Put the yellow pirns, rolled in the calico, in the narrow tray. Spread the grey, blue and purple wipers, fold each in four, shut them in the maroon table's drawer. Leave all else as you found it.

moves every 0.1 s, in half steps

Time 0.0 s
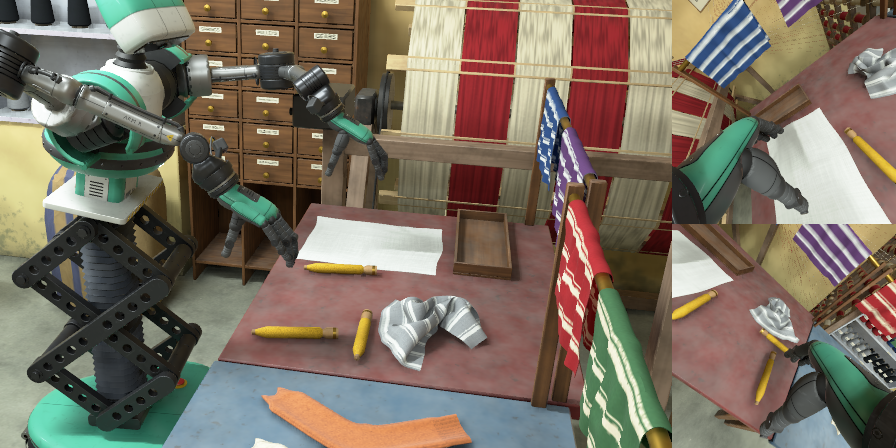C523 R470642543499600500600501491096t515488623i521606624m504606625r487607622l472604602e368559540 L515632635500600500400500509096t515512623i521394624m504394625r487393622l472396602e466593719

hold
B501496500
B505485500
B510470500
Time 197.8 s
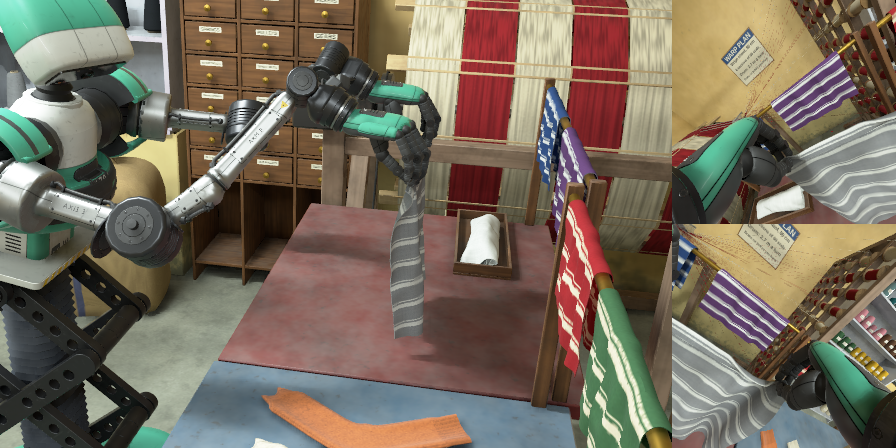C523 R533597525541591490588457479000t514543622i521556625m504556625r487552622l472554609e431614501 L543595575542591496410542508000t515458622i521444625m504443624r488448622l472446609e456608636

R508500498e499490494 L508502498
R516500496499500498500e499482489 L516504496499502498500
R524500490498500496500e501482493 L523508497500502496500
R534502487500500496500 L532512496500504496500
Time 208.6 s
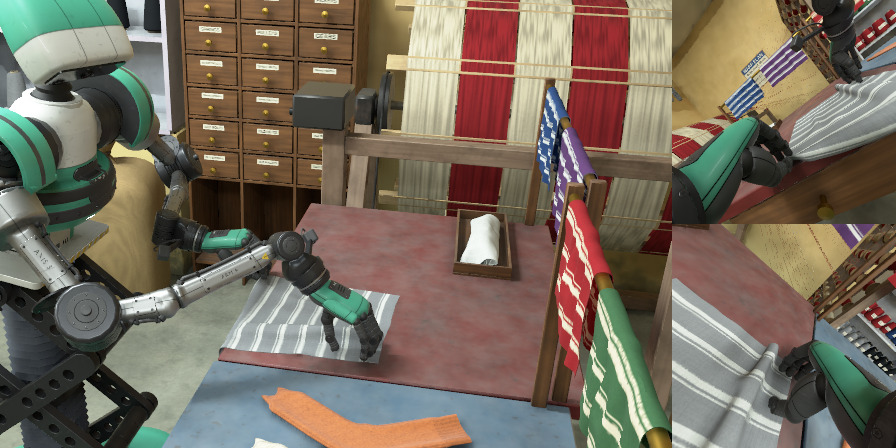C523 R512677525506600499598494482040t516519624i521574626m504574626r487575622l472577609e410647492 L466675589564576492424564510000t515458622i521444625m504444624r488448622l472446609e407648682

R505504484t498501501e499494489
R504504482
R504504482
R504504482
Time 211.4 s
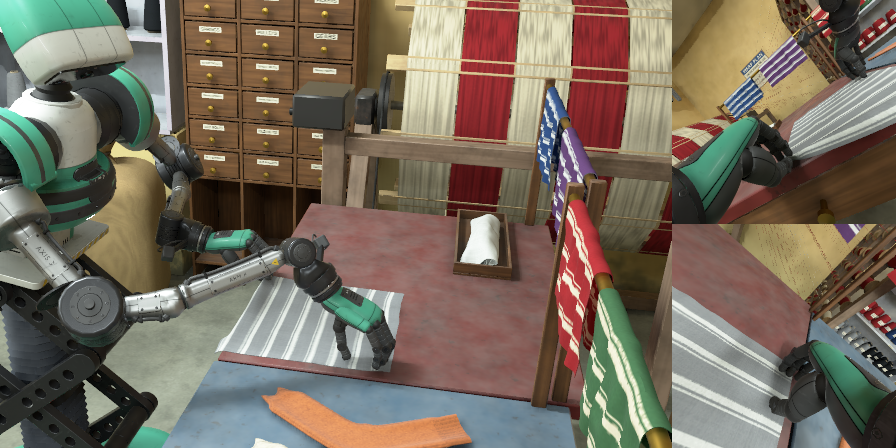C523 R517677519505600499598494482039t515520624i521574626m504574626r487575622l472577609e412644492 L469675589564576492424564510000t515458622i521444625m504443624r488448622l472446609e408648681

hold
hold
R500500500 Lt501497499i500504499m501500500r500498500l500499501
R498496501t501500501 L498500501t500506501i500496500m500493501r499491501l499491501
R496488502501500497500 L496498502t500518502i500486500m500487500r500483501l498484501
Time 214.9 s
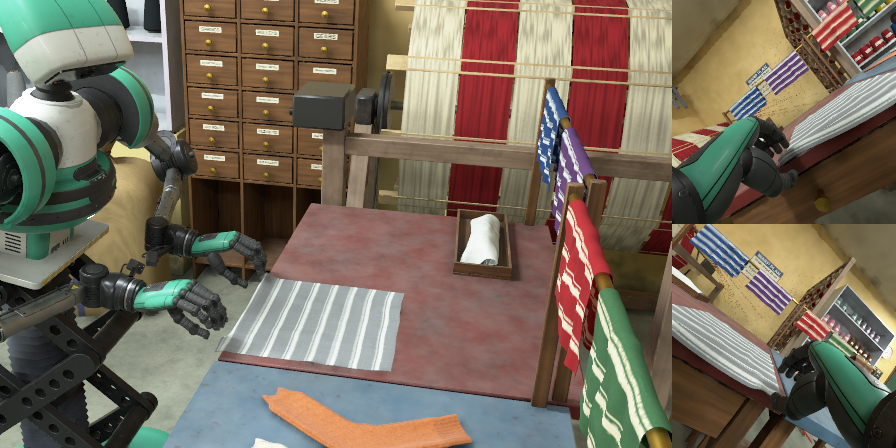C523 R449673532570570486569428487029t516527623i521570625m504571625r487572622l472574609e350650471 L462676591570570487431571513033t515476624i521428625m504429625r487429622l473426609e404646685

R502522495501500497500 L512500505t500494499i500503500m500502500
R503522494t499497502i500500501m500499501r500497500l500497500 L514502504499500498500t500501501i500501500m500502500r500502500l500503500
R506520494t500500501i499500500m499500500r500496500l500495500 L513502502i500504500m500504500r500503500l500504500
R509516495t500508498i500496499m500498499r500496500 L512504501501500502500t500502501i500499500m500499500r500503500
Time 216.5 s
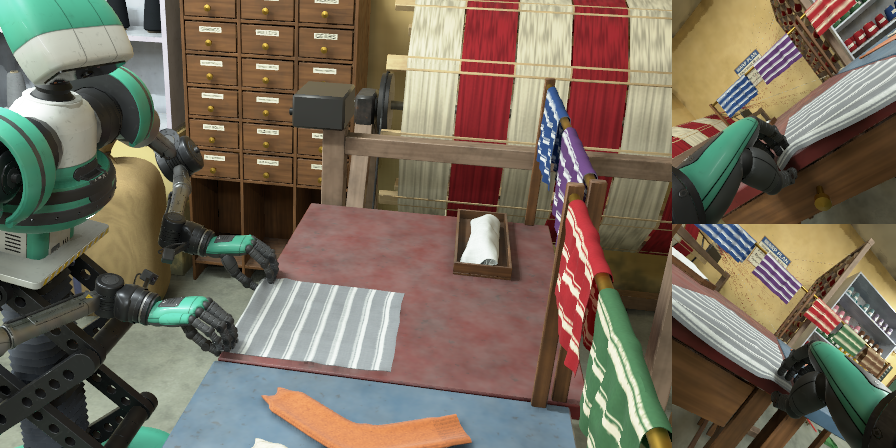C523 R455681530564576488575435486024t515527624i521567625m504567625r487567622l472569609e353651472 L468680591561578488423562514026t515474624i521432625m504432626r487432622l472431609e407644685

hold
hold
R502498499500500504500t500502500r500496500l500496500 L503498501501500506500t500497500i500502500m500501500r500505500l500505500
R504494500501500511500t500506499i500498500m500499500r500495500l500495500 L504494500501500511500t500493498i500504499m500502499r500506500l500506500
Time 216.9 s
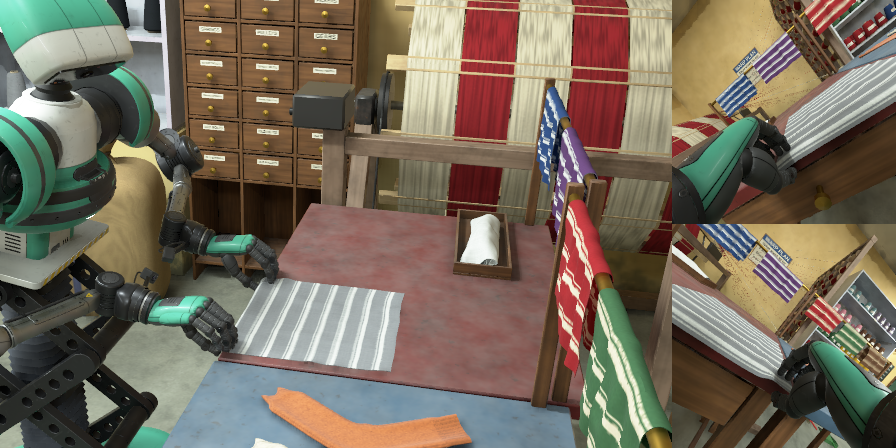C523 R455680530562578488576437485024t515528624i521567625m504567625r487565622l472567609e353651472 L468679591559580489422560514025t515472624i521433626m504432626r487434622l472433609e408644685

R506492499503500514500t500504500i500496500m500496500r500497500l500497500 L506492499502500512500t500496500i500505500m500505500r500504500l500503500
R508490498504500516500i500499500m500499500r500497500l501497500 L506490499503500514500t500497499i500502499m500502499r500503500l500503500
R508490498504500520500t500499500i500499500m500498500 L504490500504500516500t500495499i500503499m500502499
R506490499504500520500t500503500i500496500m500495500r500496500l500496500e526498493 L504490498503500519500t501490497i500505498m500503499r500503500l500503500
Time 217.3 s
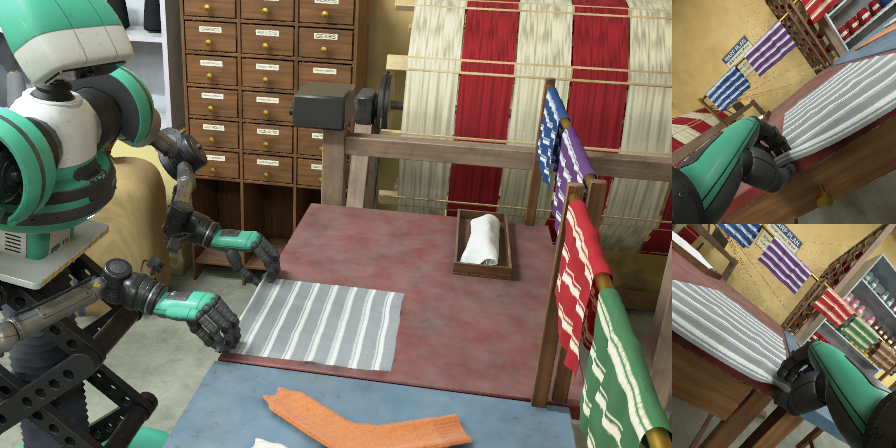C523 R456679530552585491584448484018t515531624i521564625m504564625r487561622l473563609e356651471 L469678591551586491416552515015t515466623i521437624m504436624r487439622l472437609e409643685

R504490500503500514500m500495500e521498493 L504492498503500514500
R504492498500500509500i500495500m500495500r500496500l500496500e514498497 L504492500502500508500t501495499i500502500m500501500
R504492500501500506500t500504500i500495500m500496500 L504492500500500504500t500500501i500499501
R504492500501500506500i500495500m500495500r500495500l500496500 L506492499500500504500t500499500l500501500
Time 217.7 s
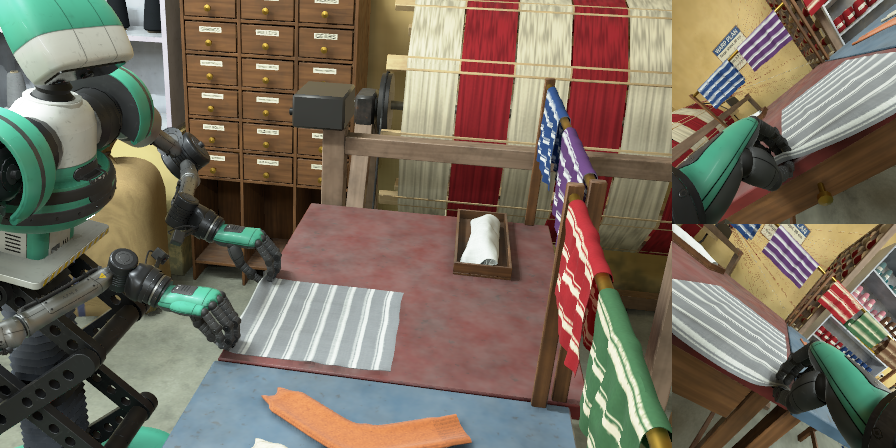C523 R456678530546588491587453483009t515534624i521558625m504558625r487557622l472559609e359650470 L469677591545589491413546516011t516464623i521440624m504437624r487440622l472438609e411642684

R504494500501500506500t500499500i500495500m500495500r500495500l500494500 L506494499501500506500i500500501r500501500
R504494500502500508500i500495500m500495500r500495500 L506494499501500506500t500497499i500501500m500501500r500502500l500502500
Ri500495500m500495500r500495500l500494500 L504496500500500504500t500496499
R502498499i500495500m500495500r500495500l500494500 Li500502499
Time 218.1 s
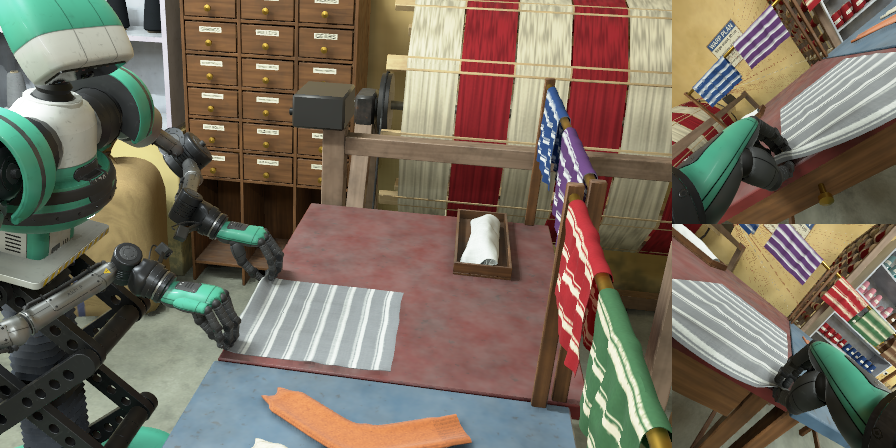C523 R457677530542590492589457483004t515533624i521552626m504552626r487551622l472552610e361651471 L470676591542591492411542516010t515464623i521440624m504438624r487442622l472440609e413642684

Ri500494499m500495500r500495500 Lt500497500i500501500
Rt500503500i500498500m500499500 L500500500
Rt500508499i500497499m500499499 Lm500501500
Rt501513497i499495498m500498498 Lt500497499i500501500m500502500r500501500l501501500
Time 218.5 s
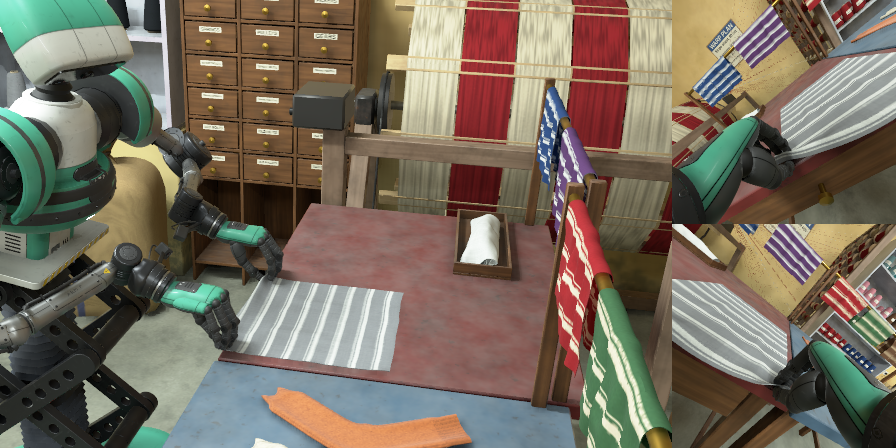C523 R457677530542590492589457483000t515534625i521549625m504550626r487547622l472548610e361651471 L469676591542590492411543516009t515463623i521441625m504439624r487442622l472440609e413642684

Rt501514496i499494498m500496498 Lt500497499
Ri499493497 Lt500496499r500502500l500502500
Li500501500
hold
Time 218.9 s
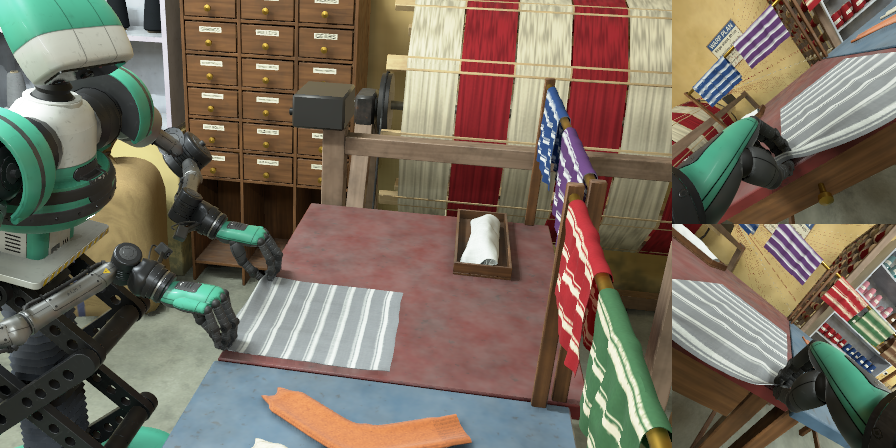C523 R457677530542590492589457483000t515535624i521550625m503550625r487547622l472548610e361651471 L469676591542590492411543516007t515463623i521442625m504440624r487444622l472442609e412642684

Rm501496498 Lm500501500
Li500501500
hold
Lt500496499m500501500r500501500
Ll500501500
Li500501500
hold
Lt500495499m500501500
hold
Lr500501500l501501500
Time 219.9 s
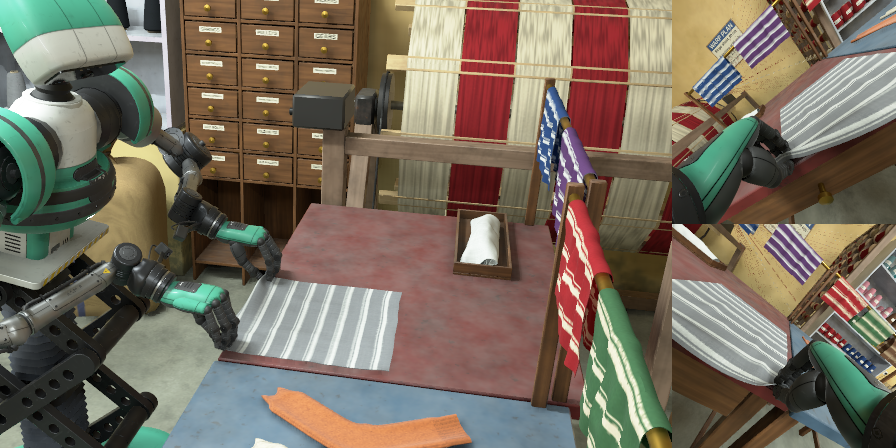C523 R457677530542590492589457483000t515535624i521550625m504550625r487547622l472548610e361651471 L469676591542591492411543516005t515462624i521444625m504442624r487445622l472443609e412642684

Li500501499m500501500
hold
Li500501500r500501500l500501500
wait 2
Lt500495499i500501500
L503498501m500501500
R500498500499500498500 L503498501501500497500t500494498
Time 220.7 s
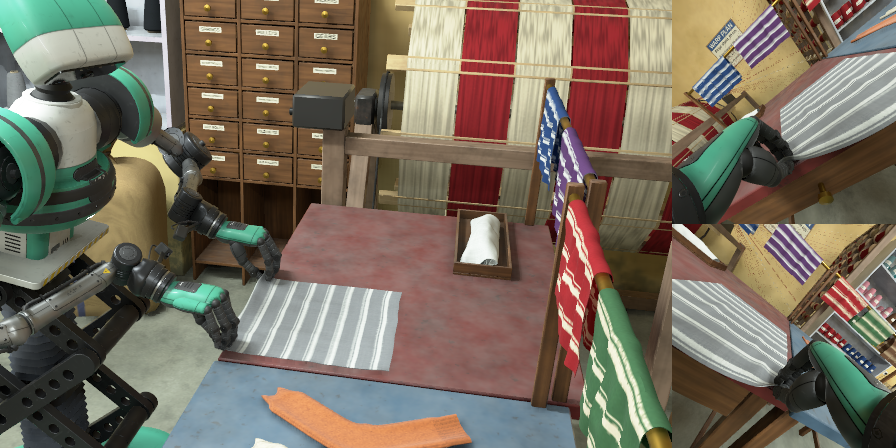C523 R457677530542590492589457483000t515535624i521550625m504550625r487547622l472548610e361651471 L469676591542591492411542516003t515462624i521445624m504443624r487447622l473445609e412642684

R500496500498500496500 L503496501500500496500i500501500r500501500l500501500
R500494500500500496500 L503494501500500496500m500501500
R500492500499500494500 L503490501499500494500
R502490499498500492500 L502490499498500492500t501495499i500502499
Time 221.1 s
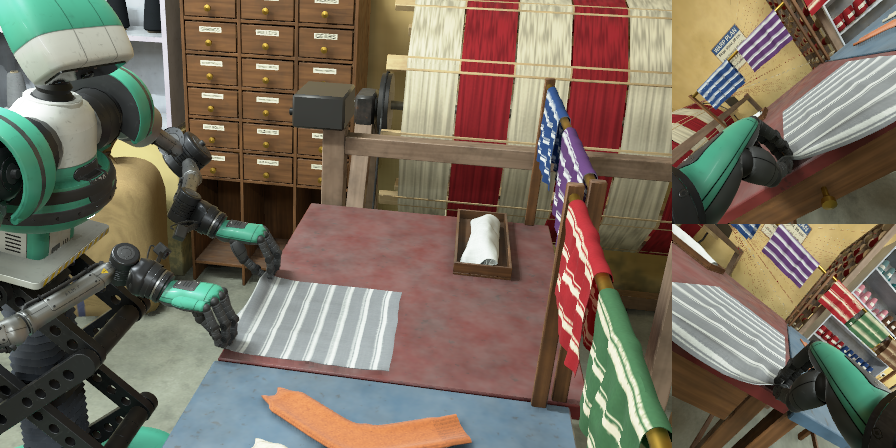C523 R457675530546589492587454483000t516536624i521550625m504550625r487547622l472548610e360650470 L470674591545589491413546516000t515460623i521445625m504444624r487448622l472446609e412642684

R502488499497500490500 L499490498499500489500t501495499
R502486499498500488500 L502486499498500488500t501494498i499503499m500501500
R502484499499500485500 L502484499497500486500t501493498i499505499
R503484501498500483500 L504482500496500484500t501493497m500502499
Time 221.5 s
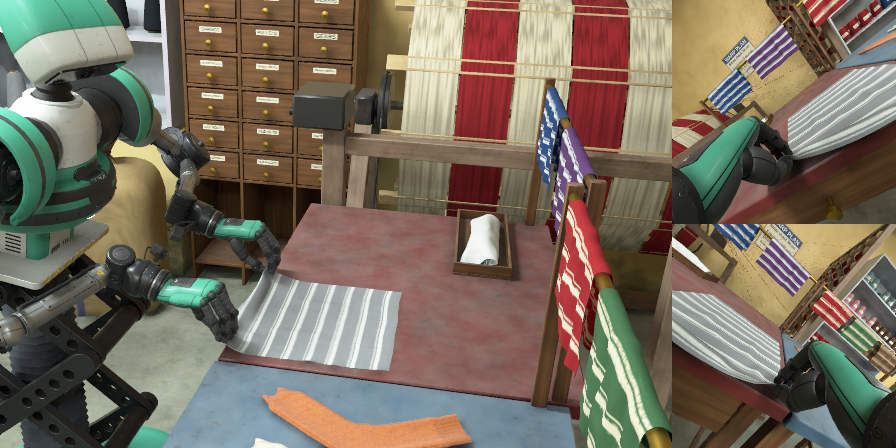C523 R458672530553584490582446484000t516536624i521550625m504550625r487547622l472548610e359650470 L470671591553584490417554515000t515459623i521444625m504444625r487448622l472446609e411642685

R504484500497500486500 L504484500497500486500t501492497i500505498r500501500l500501500
R504486500498500488500 L503488501498500488500i500505498
R503490501497500490500 L502492499499500489500
R500494500499500494500 L502494499
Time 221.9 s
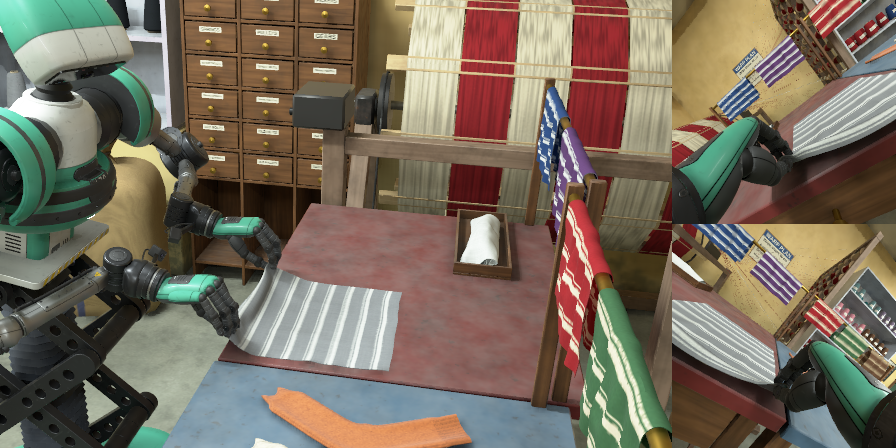C523 R459670530560579489578439485000t516536624i521550625m504549625r487547622l472548610e358650470 L471669591560579489422561514000t515458623i521444625m504445624r487449622l472447609e410642685

R500496500500500496500 L502496499500500496500
hold
hold
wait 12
R504498498 L502496499
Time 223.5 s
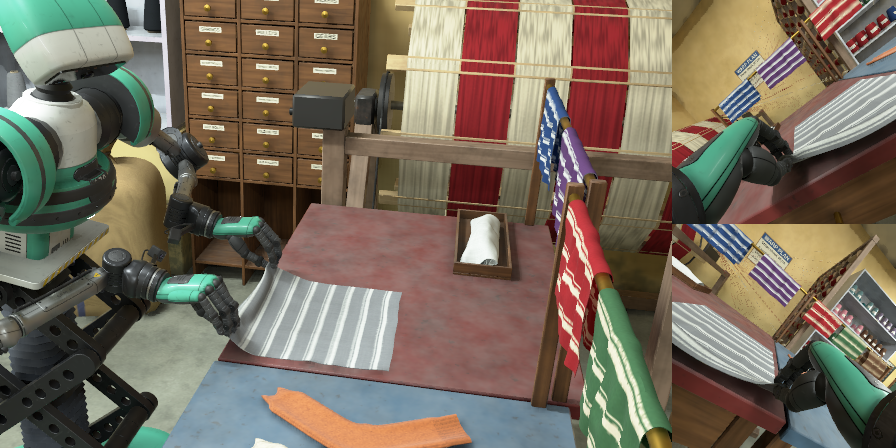C523 R459669530561578489577438485000t516536624i521550625m504549625r487547622l472548610e357650470 L472669591561579489423562514000t515458623i521444625m504445624r487449622l472447609e410642685

R508494498499500503500 L506494499499500503500
R514490497500500504500 L514488497
R521484498500500504500 L520484496500500504500
R529478496501500506500 L528478494501500506500e523492492
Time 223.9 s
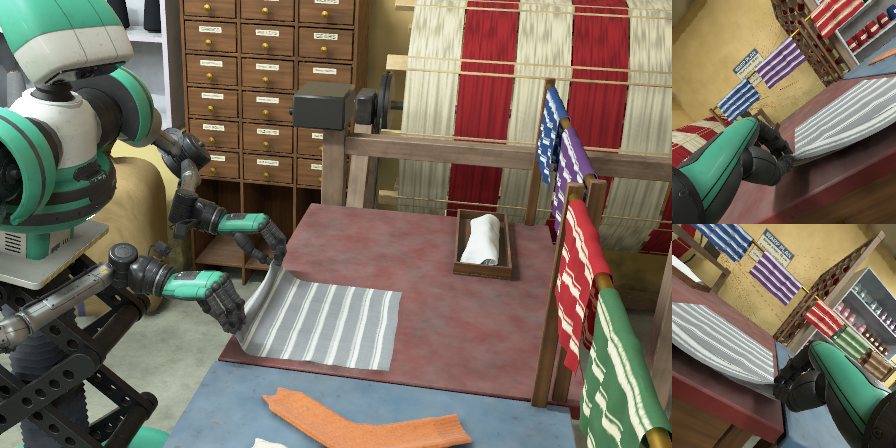C523 R462667529559580489579440485000t516536624i521550625m504549625r487547622l472548610e360651471 L475666590559580489421560514000t515458623i521444625m504445624r487449622l472447609e412642684

R536474495501500506500 L535474493502500508500e528492489
R541474492502500508500 L539474493502500508500e530494488
R545476492503500510500 L544474493502500508500
R550476491502500512500e552500504 L547474491501500511500
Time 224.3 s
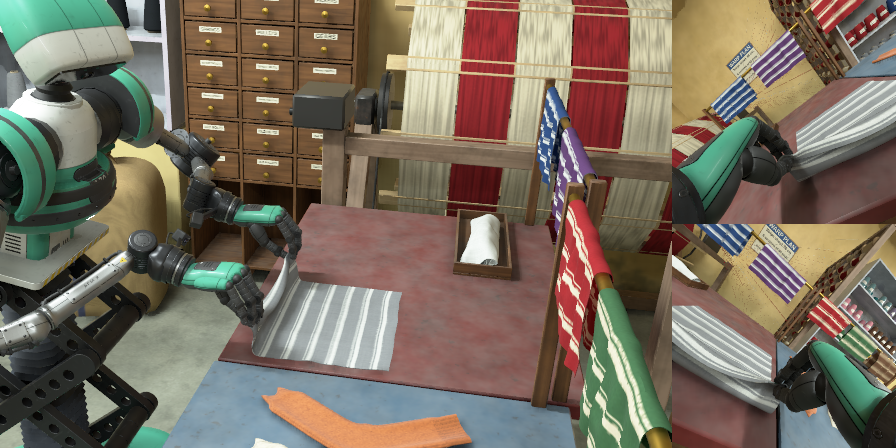C523 R470663528554584490582445484000t516536624i521550625m504549625r487547622l472548610e368652472 L483661588554584490418555515000t515458623i521444625m504445624r487449622l472447609e418641682

R553476490503500514500 L552476491502500512500
R555478489503500514500 L556480490503500514500
R558482489504500516500 L560484489504500516500
R561486488503500519500 L562486489503500519500
